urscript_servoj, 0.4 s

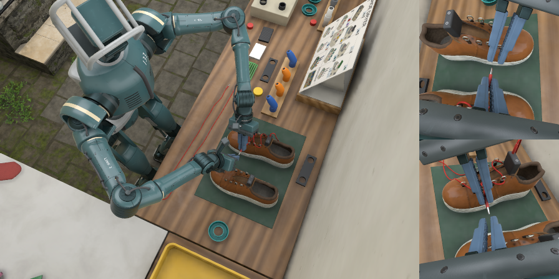R joints 93 36 -114 101 -100 24 -18, 517 -28 112, 34 60 -72, 93 -13 33, 8. L joints 97 30 -115 94 -80 34 -44, 527 27 112, 23 -51 -83, -94 11 -33, 5. Torso joints 399. Base. Camera 676 -529 1392, -20 38 -90, 90 43 -2
servoj([1.6312, 0.6253, -1.9927, 1.7679, -1.7370, 0.4269, -0.3204]) # right
rq_move(237) # right
servoj([1.6929, 0.5248, -2.0106, 1.6319, -1.4009, 0.5940, -0.7660]) # left
rq_move(244) # left
set_torso([0.399])
set_base([0.000, 0.000, 0.0000])

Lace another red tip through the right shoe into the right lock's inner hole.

servoj([1.6305, 0.6255, -1.9928, 1.7676, -1.7336, 0.4275, -0.3248]) # right
rq_move(234) # right
servoj([1.8001, 0.6505, -1.9424, 1.6920, -1.2754, 0.6720, -0.7861]) # left
rq_move(254) # left
set_base([0.000, 0.000, 0.0002])
